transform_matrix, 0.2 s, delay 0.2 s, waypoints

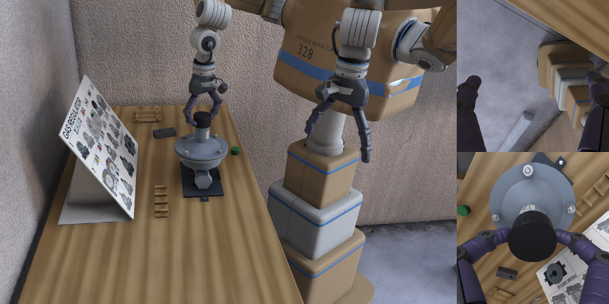R 428 -140 200, 0 0 -100, 99 11 0, 45, tips 0 -31 136, 0 30 139. L 398 294 321, 0 0 -100, 0 -100 0, 126, tips 0 75 146, 0 -74 147. Base. Camera 1068 724 714, -57 -66 -49, -77 63 5
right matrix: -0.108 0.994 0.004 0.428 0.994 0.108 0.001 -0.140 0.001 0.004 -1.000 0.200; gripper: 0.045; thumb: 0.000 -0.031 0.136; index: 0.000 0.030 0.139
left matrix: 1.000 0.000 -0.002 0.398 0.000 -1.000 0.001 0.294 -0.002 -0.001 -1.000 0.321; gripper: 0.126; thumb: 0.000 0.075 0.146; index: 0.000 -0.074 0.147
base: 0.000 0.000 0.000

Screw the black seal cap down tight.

right matrix: -0.684 0.730 -0.001 0.427 0.730 0.684 -0.002 -0.141 0.000 -0.002 -1.000 0.202; gripper: 0.034; thumb: 0.000 -0.031 0.137; index: 0.000 0.030 0.140
left matrix: 1.000 0.000 -0.001 0.398 0.000 -1.000 0.001 0.294 -0.001 -0.001 -1.000 0.321
base: 0.000 -0.001 0.001
